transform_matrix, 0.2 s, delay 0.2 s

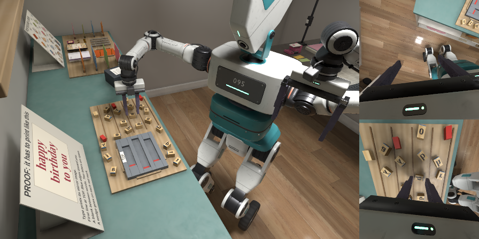R 337 -426 53, 0 0 -100, -83 56 0, 42. L 280 265 335, 0 0 -100, 0 -100 0, 128. Base. Camera 928 330 779, -61 -48 -63, -64 76 5
right matrix: -0.558 -0.830 -0.002 0.337 -0.830 0.558 -0.001 -0.426 0.002 0.001 -1.000 0.053; gripper: 0.042
left matrix: 1.000 0.000 0.002 0.280 0.000 -1.000 -0.001 0.265 0.002 0.001 -1.000 0.335; gripper: 0.128
base: 0.000 0.000 0.000

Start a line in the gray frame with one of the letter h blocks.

right matrix: -0.551 -0.835 0.000 0.337 -0.835 0.551 -0.001 -0.427 0.001 0.000 -1.000 0.037; gripper: 0.002
